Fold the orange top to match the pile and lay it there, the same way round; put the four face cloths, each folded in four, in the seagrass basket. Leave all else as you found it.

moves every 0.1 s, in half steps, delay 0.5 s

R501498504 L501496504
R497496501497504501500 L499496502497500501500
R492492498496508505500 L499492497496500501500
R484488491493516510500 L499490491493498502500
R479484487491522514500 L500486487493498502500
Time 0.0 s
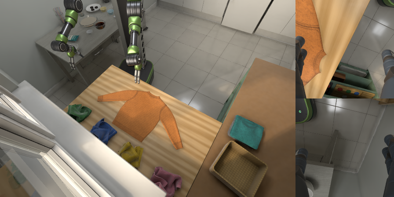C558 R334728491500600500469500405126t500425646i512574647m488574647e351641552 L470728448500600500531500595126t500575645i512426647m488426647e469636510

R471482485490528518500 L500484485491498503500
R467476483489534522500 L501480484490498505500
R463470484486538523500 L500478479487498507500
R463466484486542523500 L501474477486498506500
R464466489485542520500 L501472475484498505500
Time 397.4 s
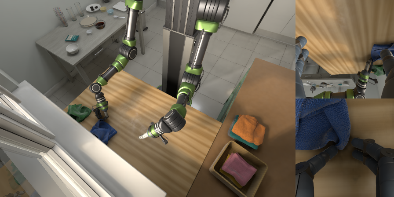C558 R398751369473588462417498555023t500479645i512520646m488520646e453682464 L491705325477591534418501443126t500573646i512429647m488429647e551680392

R516494509
R512496508
R509498505
hold
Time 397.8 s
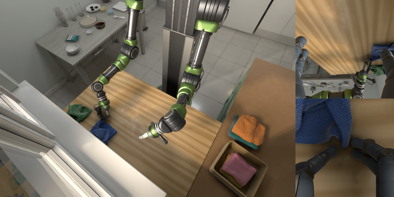C558 R401751370473588462417499555023t500479645i512520646m488520646e455683467 L491705325477591534418501443126t500573646i512429647m488429647e551680392

hold
hold
R500498500
R499498497
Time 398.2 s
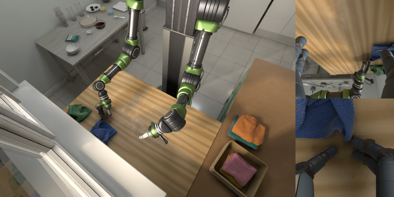C558 R403750372473588462417499555023t500479645i512520646m488520646e458685469 L491705325477591534418501443126t500573646i512429647m488429647e551680392

R495498494
R494498492
R492500491
R494500494
R493500496
R493498496
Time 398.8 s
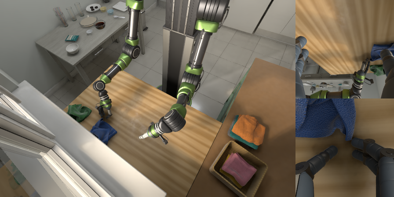C558 R404750371473588462417499555023t500479645i512520646m488520646e458685469 L491705325477591534418501443126t500573646i512429647m488429647e551680392

R491498495
R491500495
R490500497
R490500497
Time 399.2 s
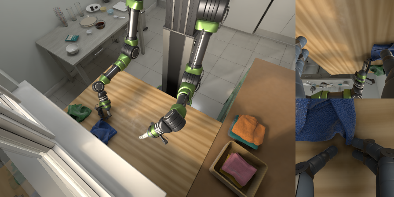C558 R402750370473588462417499555023t500479645i512520646m488520646e456684467 L491705325477591534418501443126t500573646i512429647m488429647e551680392

R490500499
R489500501
R489498501
R489498501
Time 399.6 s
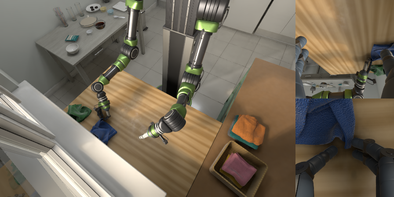C558 R401750369473588462417499555023t500479645i512520646m488520646e455683466 L491705325477591534418501443126t500573646i512429647m488429647e551680392

R489498501
R489500503
R489500503
R489500503
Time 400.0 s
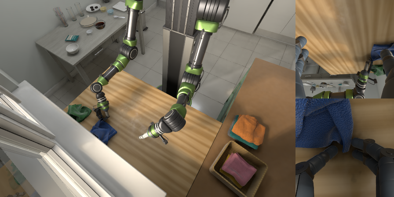C558 R399751368473588462417499555023t500479645i512520646m488520646e454683465 L491705325477591534418501443126t500573646i512429647m488429647e551680392

R489498501
R490498499
R492498498
R494498498
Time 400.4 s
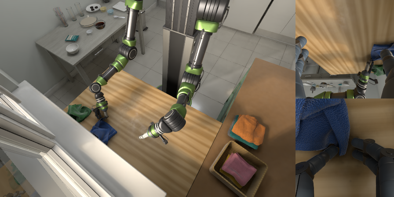C558 R397751368473588462417499555023t500479645i512520646m488520646e453682464 L491705325477591534418501443126t500573646i512429647m488429647e551680392

hold
hold
hold
R502498501t500502500i500498500m500498500
